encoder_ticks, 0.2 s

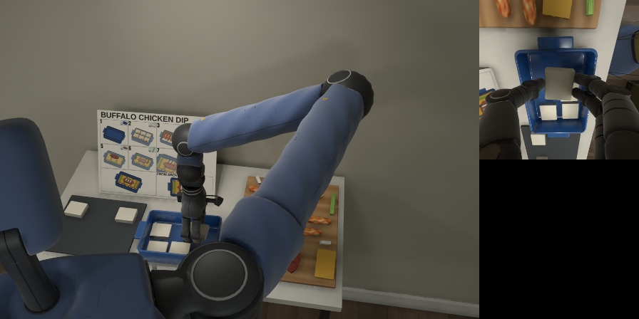R joints 95 49 -120 117 -65 -9 4, 628 -291 100, 0 0 -100, -88 48 0, 49, tips 0 -36 176, 15 35 178, -15 35 178. Torso joints 878. Camera -334 -163 1332, 69 -19 -70, -28 -96 -2
3124,2604,684,3375,1311,1943,2091,49,0,-36,176,15,35,178,-15,35,178,878

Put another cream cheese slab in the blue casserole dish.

3136,2619,668,3381,1319,1945,2033,34,0,-27,174,15,27,176,-15,27,176,875
